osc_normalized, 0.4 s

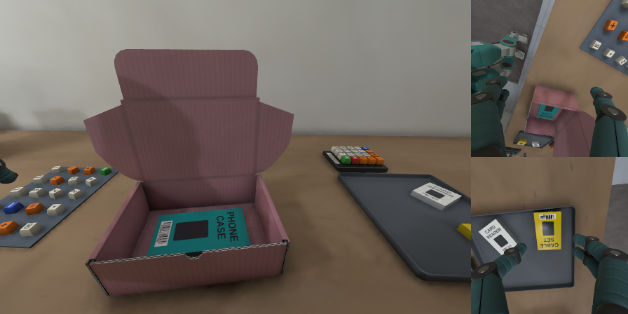R 392 -443 87, 0 -1 -100, -100 9 0, 72, tips 0 -45 145, 12 44 147, -12 44 147. L 327 286 144, 8 -23 -97, 94 34 -1, 126, tips 0 75 145, 12 -74 147, -12 -74 147. Base. Head 0 28. Camera 199 0 275, 88 0 -47, 0 -100 0

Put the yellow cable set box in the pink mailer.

[0.016, -0.022, -0.226, 0.000, 0.000, 0.000, -0.12, 0.000, 0.000, 0.000, 0.000, -0.009, 0.000, 0.000, -0.009, 0.000, 0.000, 0.000, 0.000, 0.000, 0.000, 0.000, -1.00, 0.000, 0.000, 0.000, 0.000, 0.000, 0.000, 0.000, 0.000, 0.000, 0.000, 0.000, 0.000, 0.000, 0.000]
